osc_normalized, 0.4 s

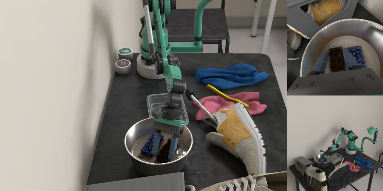R 510 51 822, 58 -19 -79, -39 -92 -6, 38. Camera 1234 98 1572, -79 -10 -61, -8 100 -5

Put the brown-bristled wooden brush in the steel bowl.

[-0.080, 0.012, 0.408, 0.287, -0.233, -0.013, 0.00]
